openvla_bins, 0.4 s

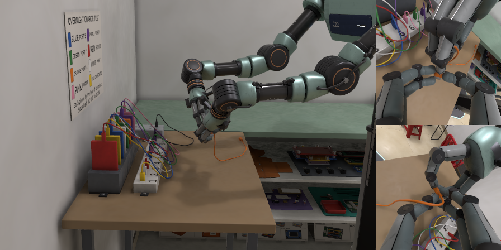R 59 9 1353, 19 84 -50, -43 -39 -81, 0, tips 0 -6 144, 12 9 147, -12 -3 143. L 73 31 1346, -14 47 87, 81 -46 38, 10, tips 0 15 129, 12 -12 130, -12 -12 130. Base. Camera 1398, 1 -96 -27

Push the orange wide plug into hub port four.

128 128 128 128 128 128 0 128 128 128 128 128 128 128 128 128 128 128 128 128 128 128 38 128 136 130 128 121 130 128 122 129 128 128 128
